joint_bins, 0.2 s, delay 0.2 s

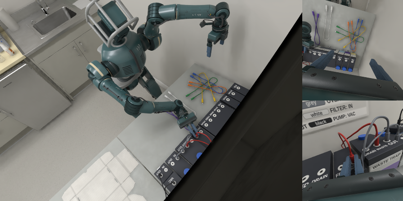R joints 87 0 -129 73 -163 82 128, 649 -56 99, 94 -30 -19, -30 -95 -1, 11. L joints 146 -17 136 80 35 85 143, 478 322 372, 0 0 -100, 0 100 0, 110. Torso joints 335. Base. Camera 842 -365 1039, -50 27 -82, 69 70 -19

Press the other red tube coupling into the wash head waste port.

128 128 128 128 128 128 128 1 128 128 128 128 128 128 128 255 128 128 128 128
